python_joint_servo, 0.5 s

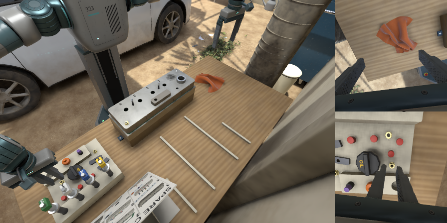R joints 69 77 -81 100 84 -80 30, 510 -544 842, -1 1 -100, -12 -99 -1, 23. L joints 101 68 -90 105 97 -99 27, 544 446 1040, 0 0 -100, -18 -98 0, 128. Torso joints 691. Base. Camera 918 -356 1482, -43 43 -79, 70 72 1
right.servo_j([1.205, 1.341, -1.409, 1.751, 1.464, -1.393, 0.527])
right.gripper.move(0.023)
left.servo_j([1.767, 1.185, -1.570, 1.834, 1.688, -1.725, 0.475])
left.gripper.move(0.128)
torso.move(0.691)
base.move(0.000, 0.000, 0.000)

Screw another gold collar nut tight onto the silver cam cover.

right.servo_j([1.200, 1.341, -1.410, 1.752, 1.455, -1.385, 0.531])
